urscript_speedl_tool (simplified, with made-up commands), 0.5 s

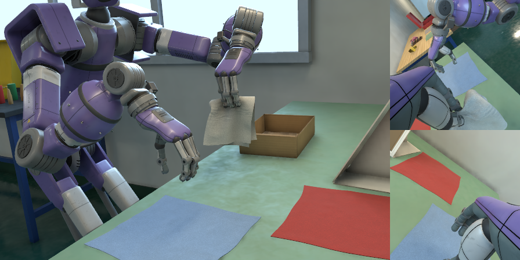R -62 315 840, 0 100 0, 83 -1 -56, 50, tips 15 14 124, 21 79 125, 4 80 125, -13 80 122. L 68 227 1067, 0 100 0, 52 0 86, 0, tips 15 -37 125, 21 -50 126, 3 -50 125, -13 -47 122. Base. Camera 1228, -2 27 96, 100 8 0

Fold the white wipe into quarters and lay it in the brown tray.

right: speedl(in_tool([0.000, 0.000, 0.000, 0.00, 0.00, 0.00]), a=5)
right: rq_move(122)
right: set_thumb([0.000, 0.000, 0.000])
right: set_index([0.000, 0.000, 0.000])
right: set_middle([0.000, 0.000, 0.000])
right: set_ring([0.000, 0.000, 0.000])
left: speedl(in_tool([-0.002, 0.004, -0.009, 0.00, 0.00, 0.00]), a=5)
left: rq_move(255)
left: set_thumb([0.000, 0.000, 0.000])
left: set_index([0.000, 0.000, 0.000])
left: set_middle([0.000, 0.000, 0.000])
left: set_ring([0.000, 0.000, 0.000])
set_base([0.000, 0.000, 0.000])
